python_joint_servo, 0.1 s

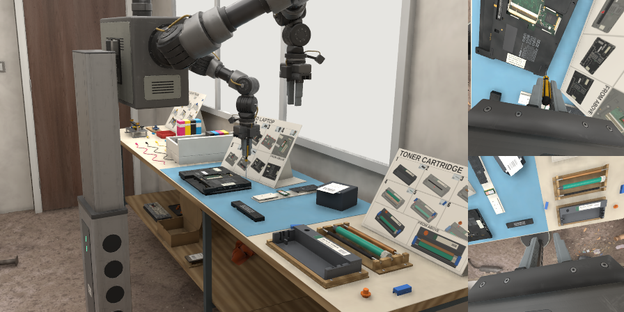R joints 128 40 -123 123 -69 20 -12, 449 -291 1241, 0 0 -100, -1 -100 0, 30. L joints 79 21 -108 76 -67 -5 62, 558 199 956, 0 0 -100, 99 11 0, 14. Torso joints 931. Base. Camera -498 -1609 1457, 47 85 -24, 88 -48 0
right.servo_j([2.234, 0.700, -2.155, 2.144, -1.199, 0.345, -0.204])
right.gripper.move(0.030)
left.servo_j([1.373, 0.360, -1.877, 1.320, -1.161, -0.085, 1.084])
left.gripper.move(0.014)
torso.move(0.931)
base.move(0.000, 0.000, 0.000)

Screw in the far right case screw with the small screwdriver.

right.servo_j([2.234, 0.699, -2.155, 2.140, -1.200, 0.347, -0.207])
left.servo_j([1.413, 0.343, -1.975, 1.335, -1.095, -0.038, 0.576])
left.gripper.move(0.000)
